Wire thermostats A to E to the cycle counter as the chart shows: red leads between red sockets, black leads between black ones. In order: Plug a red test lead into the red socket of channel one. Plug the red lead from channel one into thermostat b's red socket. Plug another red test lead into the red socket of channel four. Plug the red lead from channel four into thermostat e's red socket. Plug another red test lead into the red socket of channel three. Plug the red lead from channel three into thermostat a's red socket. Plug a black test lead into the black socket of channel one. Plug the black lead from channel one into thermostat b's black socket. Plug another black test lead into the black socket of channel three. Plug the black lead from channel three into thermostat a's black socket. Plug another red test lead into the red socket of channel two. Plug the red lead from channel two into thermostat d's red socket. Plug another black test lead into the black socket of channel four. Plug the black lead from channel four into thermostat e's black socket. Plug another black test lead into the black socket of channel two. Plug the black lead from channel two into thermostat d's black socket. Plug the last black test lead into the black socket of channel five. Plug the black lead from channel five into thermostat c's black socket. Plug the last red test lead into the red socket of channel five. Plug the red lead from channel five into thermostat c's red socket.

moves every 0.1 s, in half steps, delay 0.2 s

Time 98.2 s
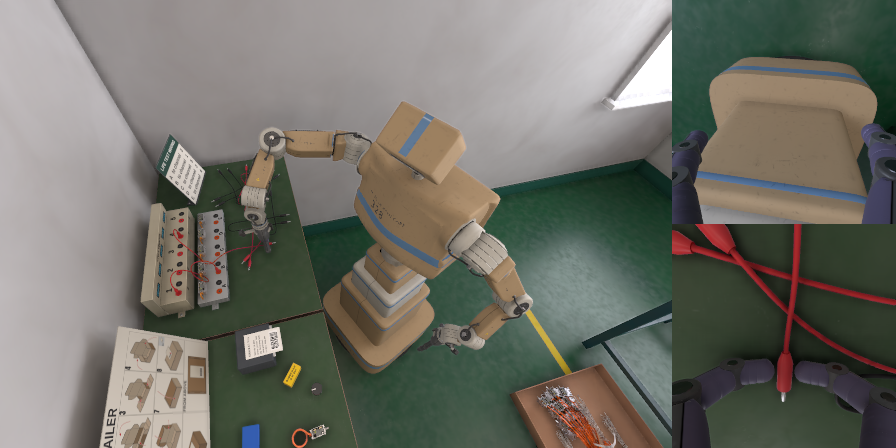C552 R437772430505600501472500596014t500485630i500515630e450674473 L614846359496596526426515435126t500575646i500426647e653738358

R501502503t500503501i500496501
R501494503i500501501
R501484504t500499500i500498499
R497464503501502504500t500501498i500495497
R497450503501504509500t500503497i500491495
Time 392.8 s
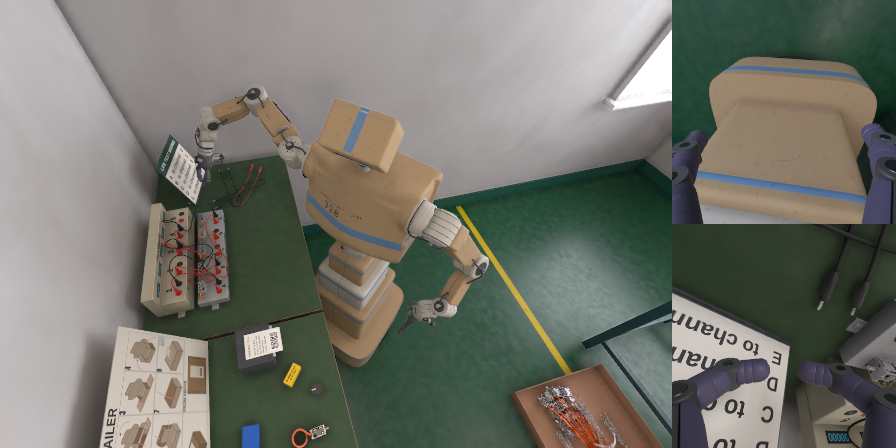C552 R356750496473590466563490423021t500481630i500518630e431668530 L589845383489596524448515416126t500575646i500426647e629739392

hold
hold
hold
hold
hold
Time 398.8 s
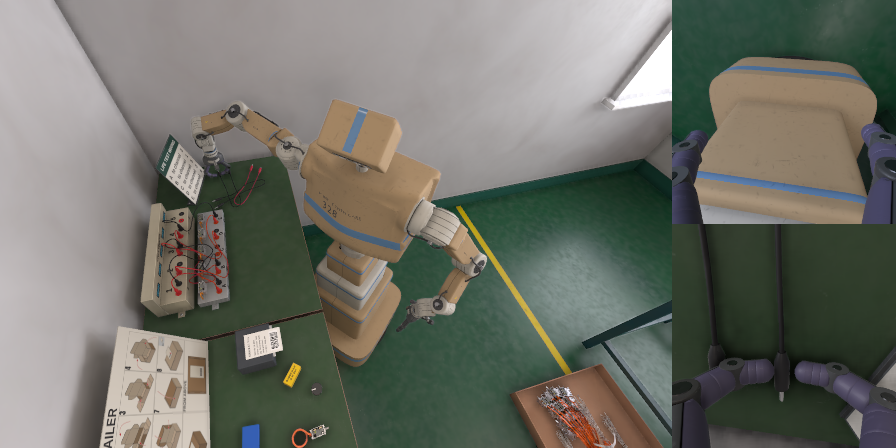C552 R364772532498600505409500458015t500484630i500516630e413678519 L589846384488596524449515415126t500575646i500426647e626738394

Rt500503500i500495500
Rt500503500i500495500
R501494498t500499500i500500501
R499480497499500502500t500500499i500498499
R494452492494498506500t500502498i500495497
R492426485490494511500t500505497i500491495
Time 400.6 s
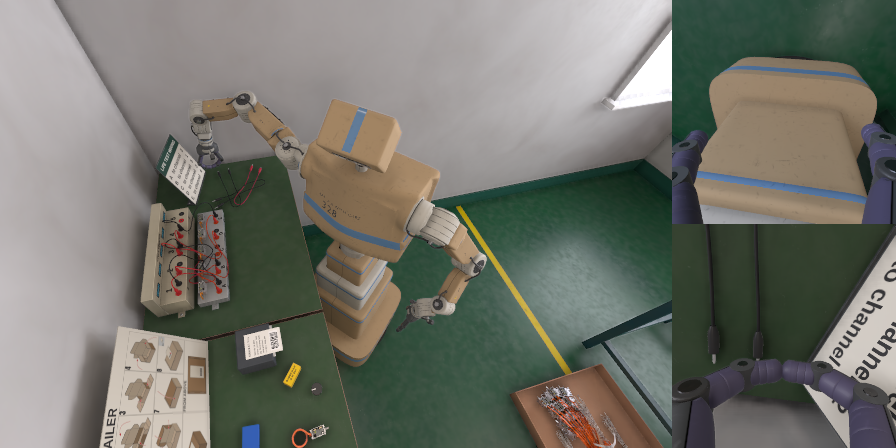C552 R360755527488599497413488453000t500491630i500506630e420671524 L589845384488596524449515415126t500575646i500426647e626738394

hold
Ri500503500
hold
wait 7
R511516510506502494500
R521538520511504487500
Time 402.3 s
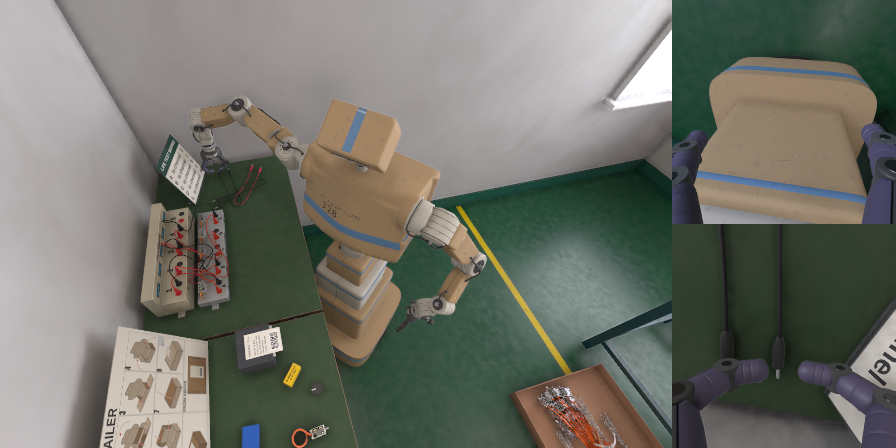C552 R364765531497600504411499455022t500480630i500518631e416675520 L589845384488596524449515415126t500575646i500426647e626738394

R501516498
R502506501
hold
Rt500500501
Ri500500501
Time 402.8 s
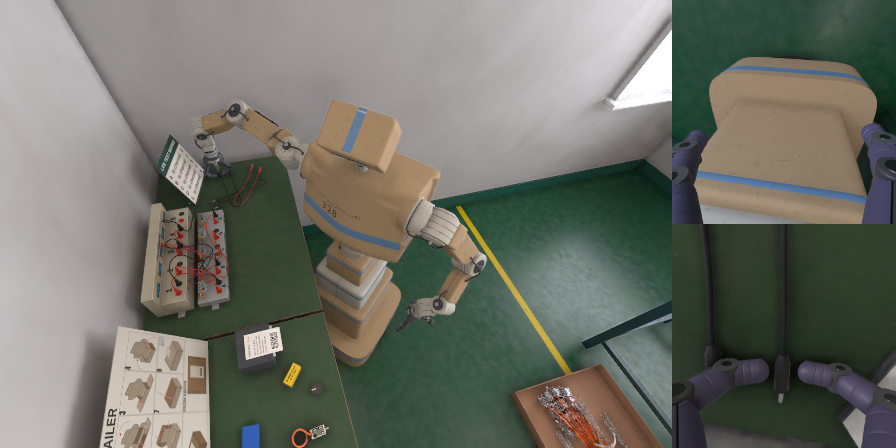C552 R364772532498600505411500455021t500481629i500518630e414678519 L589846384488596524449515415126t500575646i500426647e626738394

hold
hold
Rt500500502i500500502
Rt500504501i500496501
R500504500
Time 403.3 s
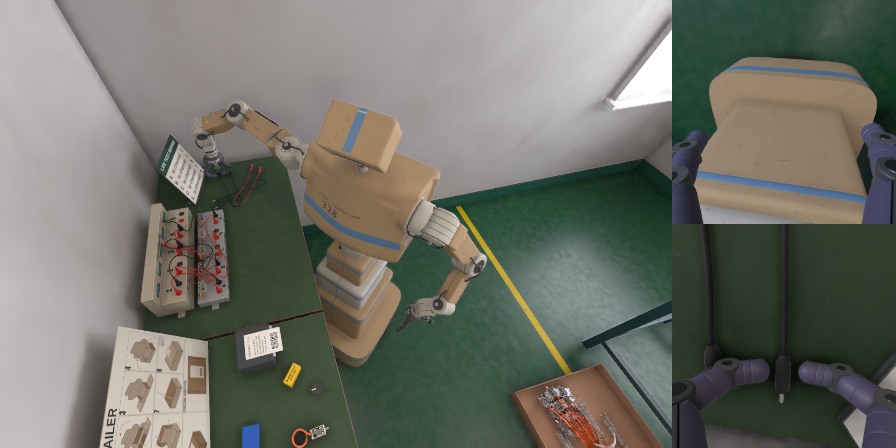C552 R364772532498600505411500455022t500481629i500519630e414678519 L589846384488596524449515415126t500575646i500426647e626738394

R500506500t500504500i500495500
Rt500503500i500495500
hold
Rt500503501i500496501
Rt500498501i500496501
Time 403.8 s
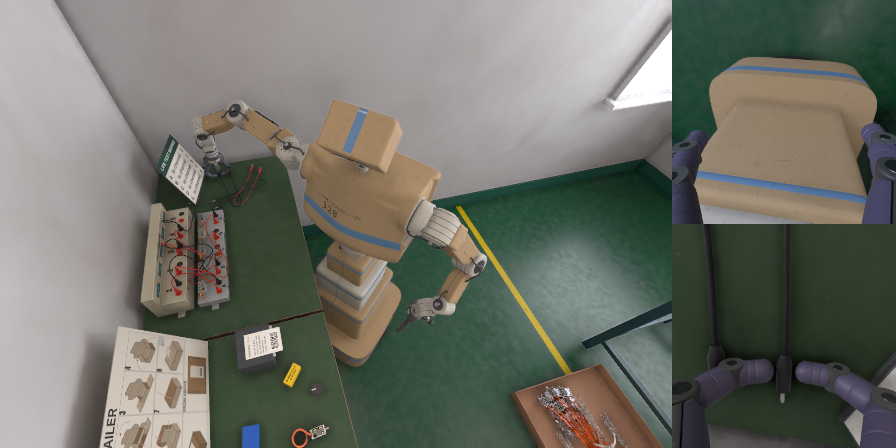C552 R364772532497600505411500455015t500484629i500516630e414678519 L589846384488596524449515415126t500575646i500426647e626738394

Rt500497501i500496501
Ri500496501
Rt500501501i500499500
Rt500504500i500496499
R502496501t500506499i500494497
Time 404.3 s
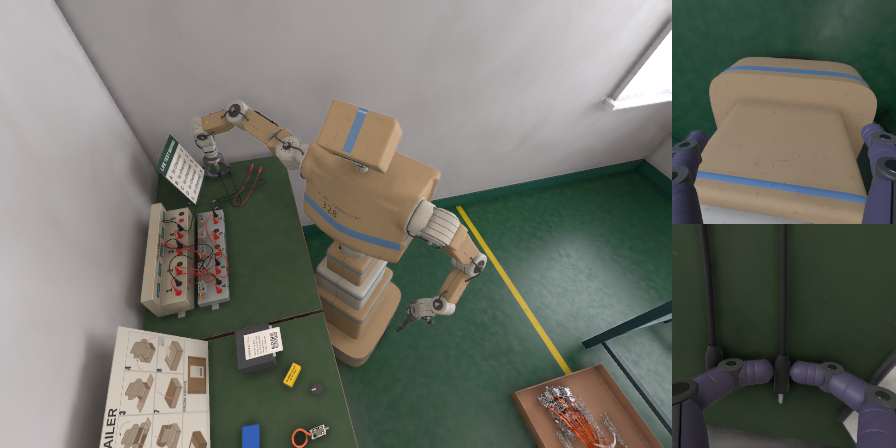C552 R364772532497600505411500455012t500483629i500512629e414678519 L589846384488596524449515415126t500575646i500426647e626738394

R501482498499498502500
R496452492496496507500t500505498i500494497
R492424485492494512500
R490422480489494513500
R487434477490492511500i500493497
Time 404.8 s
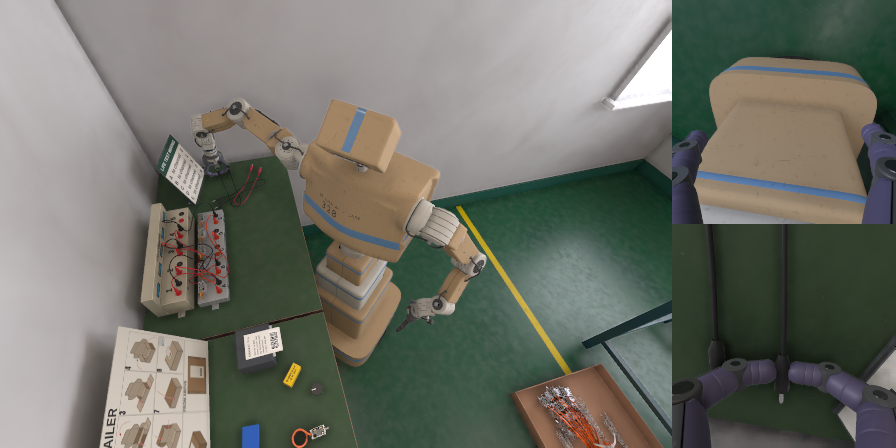C552 R363768531495600503411497454007t500487629i500510629e416676521 L588845384488596524449515415126t500575646i500426647e626739394

R490462484494494506500
hold
hold
hold
R497480491496498505500t500506497i500491496
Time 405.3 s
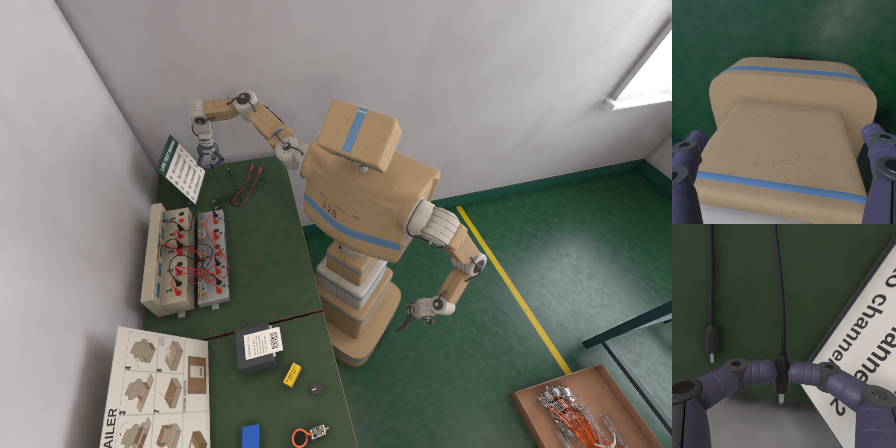C552 R360755527487599496414487450007t500487629i500510629e421671525 L589845384488596524449515415126t500575646i500426647e626738394

R489462482495494509500t500511494i500484491
R483446475492490512500t500514491i500479486
R479438468491488514500t500514491e513476504
R479440468491490514500t500515491i500478485
R480446470491490514500
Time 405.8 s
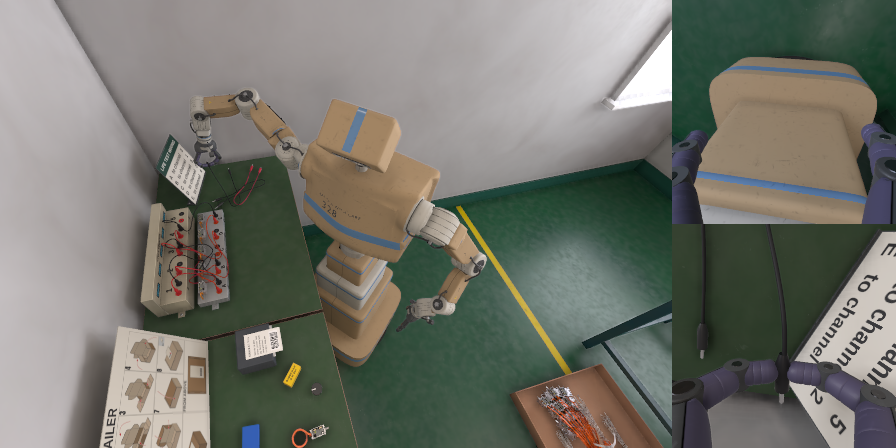C552 R358748524482598492418481447005t500488629i500509629e423669526 L589845384488596524449515415126t500575646i500426647e626738394

R486460479494492511500
R490470484496494507500
R497482491
hold
hold
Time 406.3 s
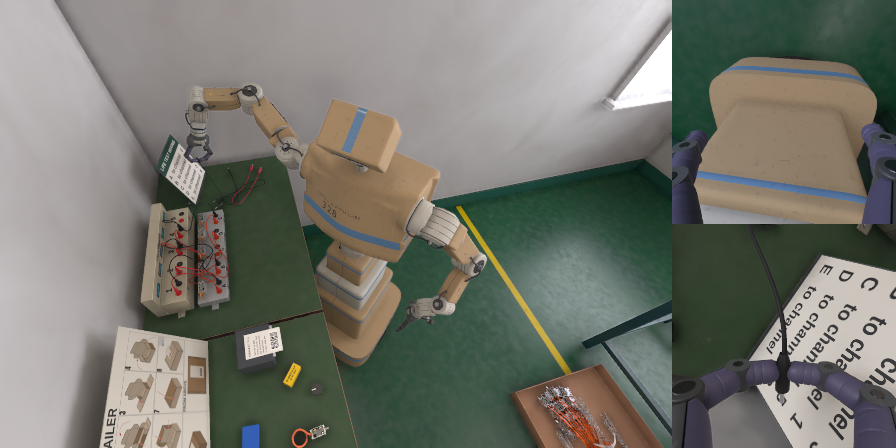C552 R353736517473595484425469442005t500489629i500510629e425664526 L589845384488596524449515415126t500575646i500426647e626739394

hold
hold
B500504498
B500513492
B499525485
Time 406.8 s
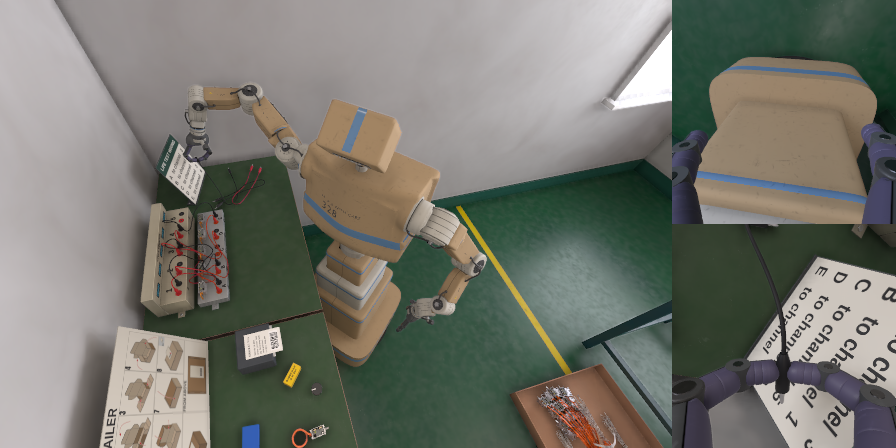C552 R353736517473595484425469442005t500489629i500510629e425664526 L589845384488596524449515415126t500575646i500426647e626739394

B499536479
R505494497 B499547472
B499554468
B499559465
B500564462
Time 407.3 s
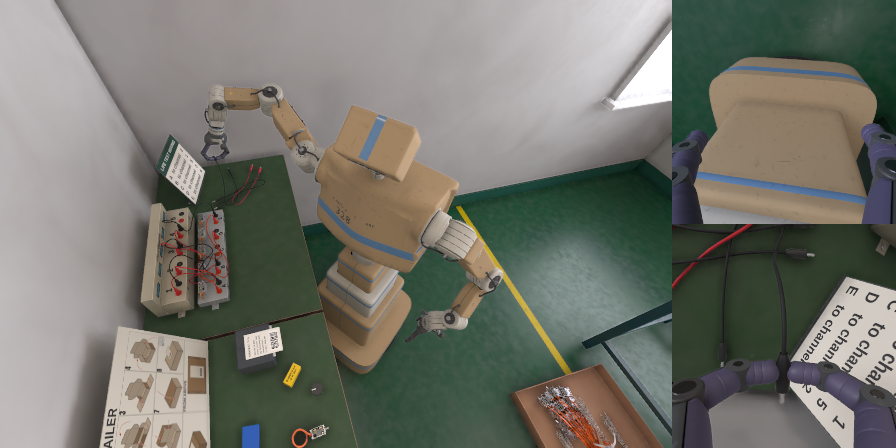C552 R375735519472595486421469448005t500489629i500510629e445664524 L600846369490596525443515419126t500575646i500426647e636739379

B500566461
B500565461
B499561464
B499554468
B499546473
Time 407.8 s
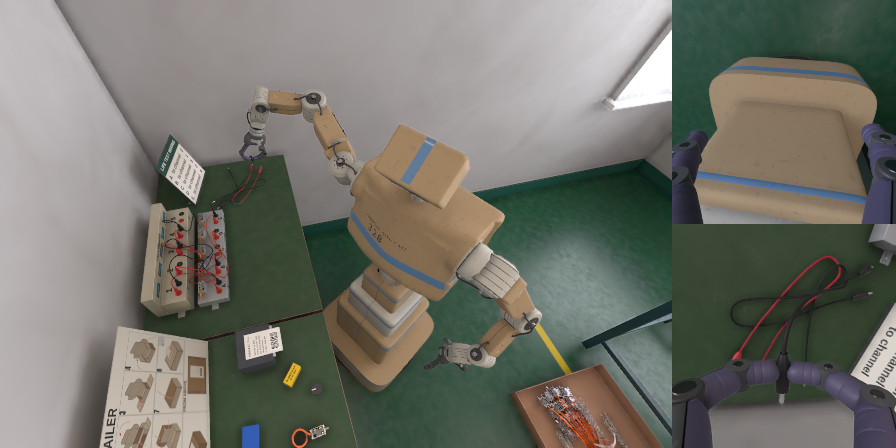C552 R416735520470595490414468460005t500489629i500510629e485664515 L618846339493596526432515428126t500575646i500426647e655739344

B499537478
B499526485
B500514492
hold
hold
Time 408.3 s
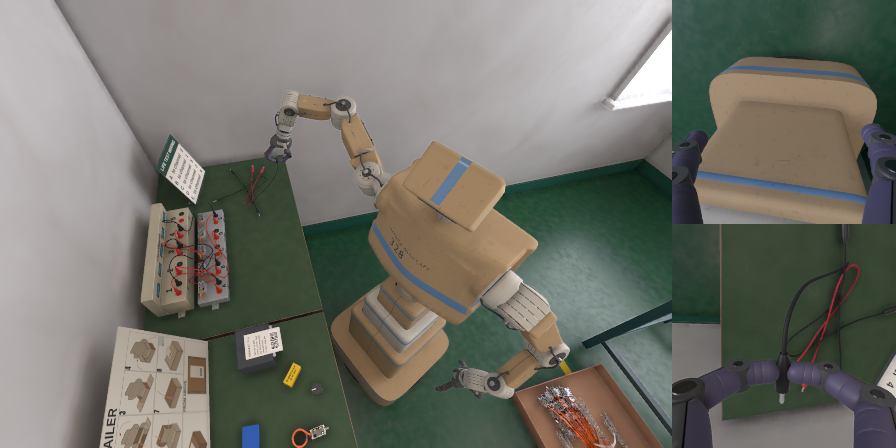C552 R441735517469595493411468467005t500489629i500510629e512664505 L626846320496596527426515434126t500575646i500426647e665739320

hold
hold
hold
hold
hold
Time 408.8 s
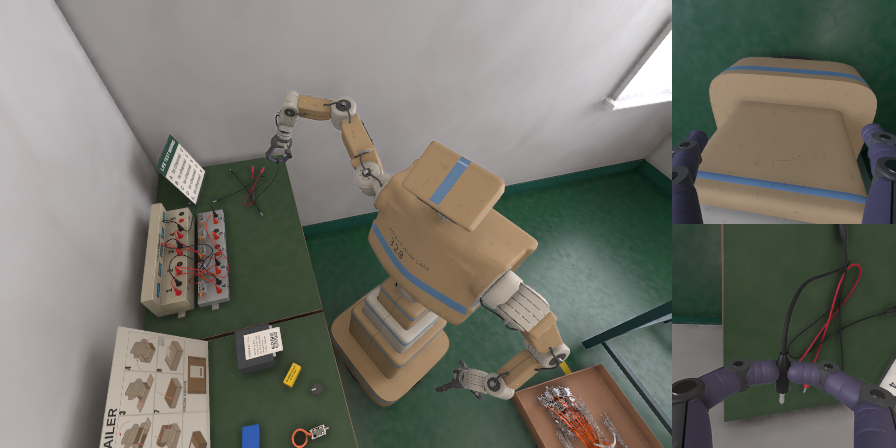C552 R440736517469595493411469467005t500489629i500510629e513664505 L626845320496596526426515434126t500575646i500426647e665739318

R490476491500496506500e503484497
R477452482498490512500e506478496
R467430472498486518500e508476496
R458416467499482523500
R454408466502478526500
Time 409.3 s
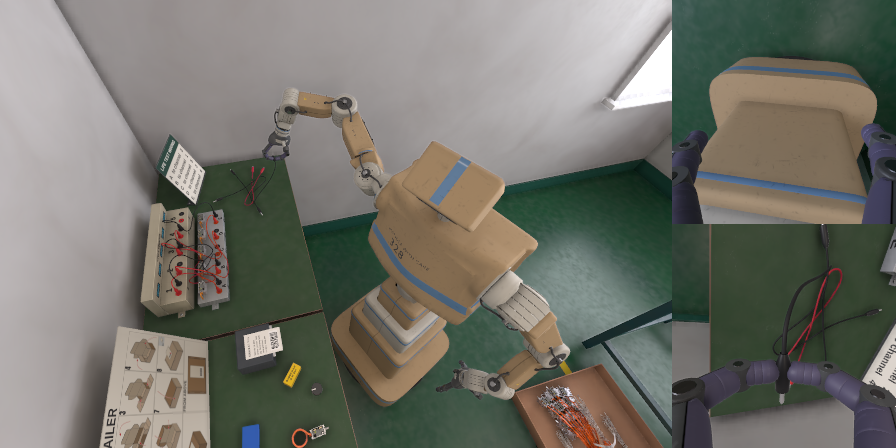C552 R437729515464593490415463463005t500489629i500510629e513662504 L626845320496596526426515434126t500575646i500426647e665739319

R454406466501478528500
R458406467503478528500
R458402467505476529500
R458402467508476528500
R459404470510476528500
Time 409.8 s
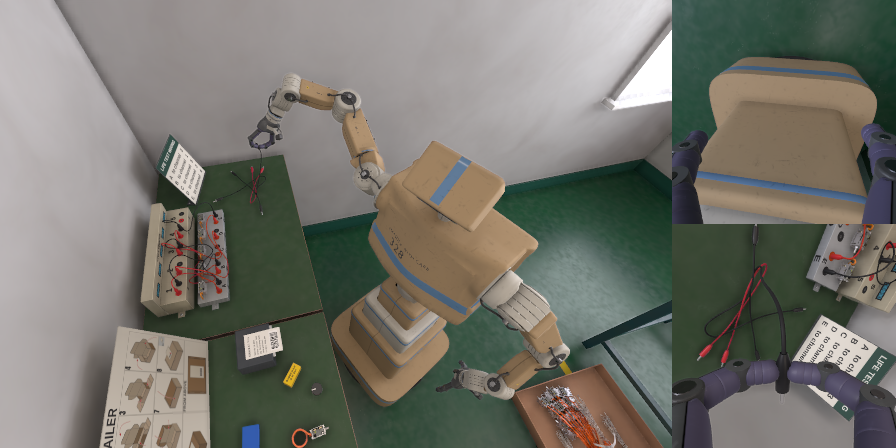C552 R424705506445582483435446447005t500489629i500510629e514656503 L626845320496596526426515434126t500575646i500426647e665738319

R463406473512476527500
R468406475514474528500
R472412476514476528500
R474414477517476527500
R477420480517478525500
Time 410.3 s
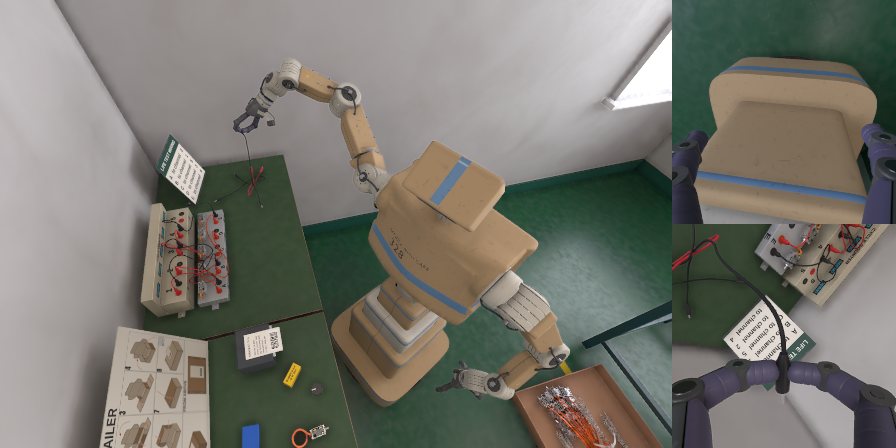C552 R413679498431569477464440428005t500489629i500510629e513648499 L626846320496596526426515434126t500575646i500426647e665738319

R480420479519478525500
R484426480521480526500
R486430479521480526500
R489432477521480526500
R491436476522482524500
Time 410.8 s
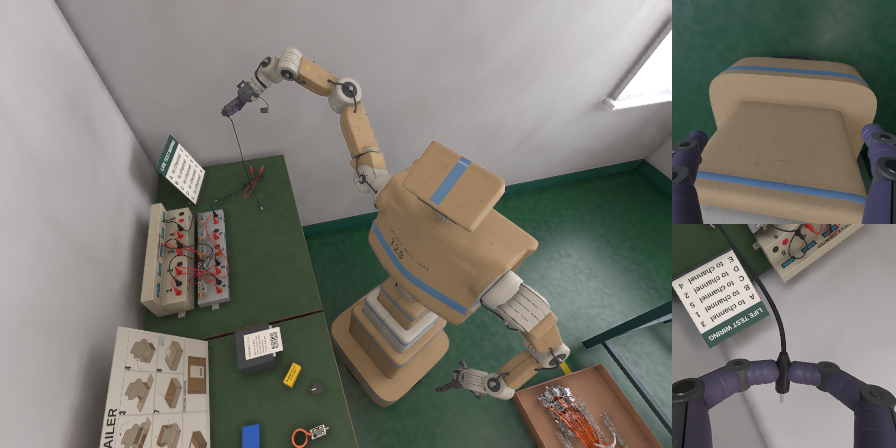C552 R407659492422556473493450414005t500489629i500510629e512641494 L626846320496596526426515434126t500575646i500426647e665738319

R494440475524482523500
R498446474524482523500
R501450471526484523500
R506456470526484523500
R508462469525486521500
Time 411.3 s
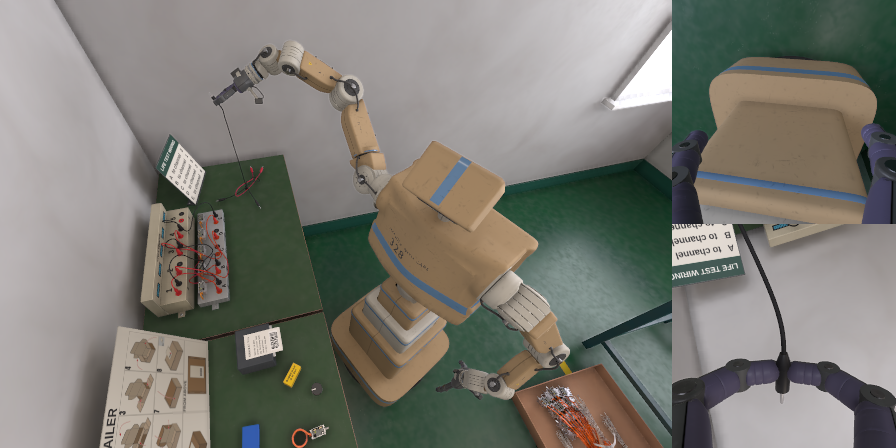C552 R404643486416545470518471406005t500489629i500510629e513637492 L626846320496596526426515434126t500575646i500426647e665738319

R509472472520488517500
R508482475515490513500
R508486484511494510500
R505492491
R504496495501498503500
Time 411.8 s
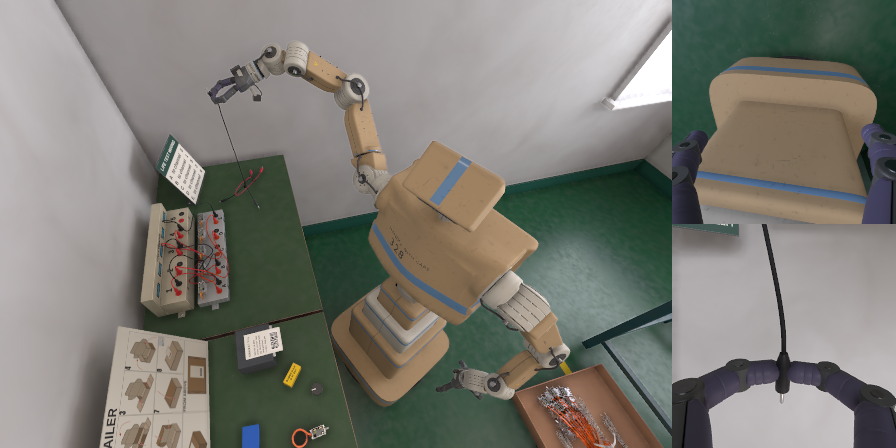C552 R406636479413537469531494405005t500489629i500510629e517636493 L626846320496596526426515434126t500575646i500426647e665738319

hold
R503496499500500500500
hold
R503496499
hold
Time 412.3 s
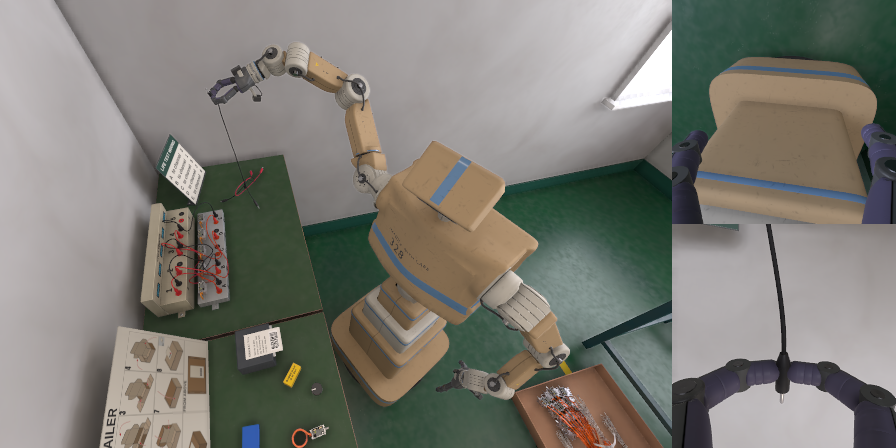C552 R406635478412536469532496405005t500489629i500510629e518637493 L626845320496596526426515434126t500575646i500426647e665738319

R506492500
R518476497
R533454496
R546434494
R552424496
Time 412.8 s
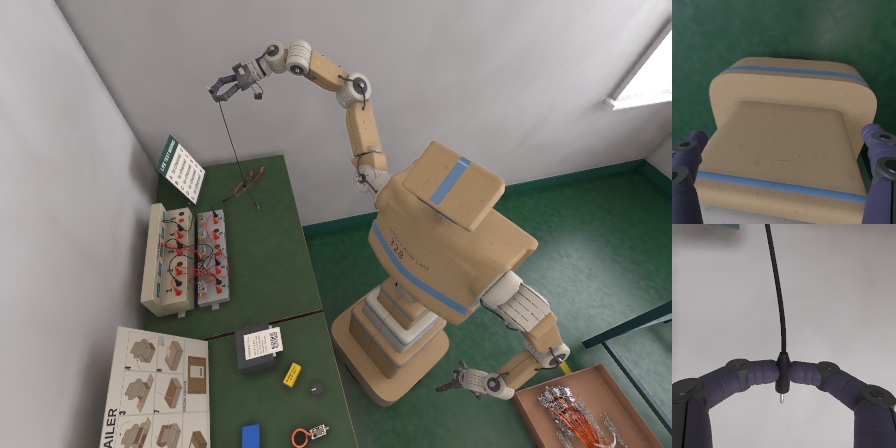C552 R408632478412536469532496405005t500489629i500510629e519636493 L626845320496596526426515434126t500575646i500426647e665738319

R550430495e511472474
R542440495e504478476
R529456495e505480478
R520470498e505484485
R511484499e503492492
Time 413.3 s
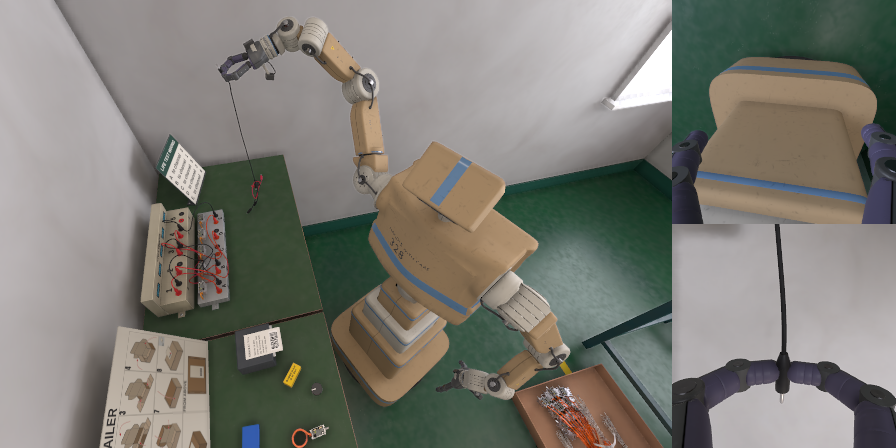C552 R420615477412536469532496405005t500489629i500510629e524628486 L626846320496596526426515434126t500575646i500426647e665739319

Re501498498
hold
hold
hold
hold
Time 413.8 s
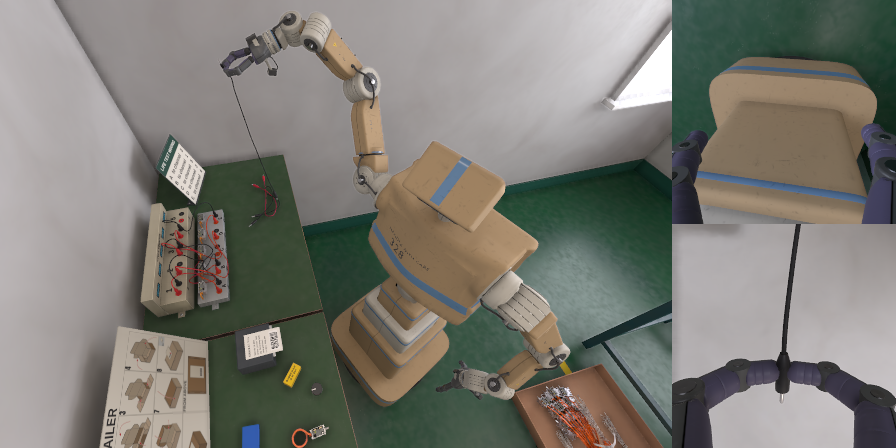C552 R422613477412536469532496405005t500489629i500510629e525626484 L626846320496596526426515434126t500575646i500426647e665738319

hold
hold
hold
hold
hold
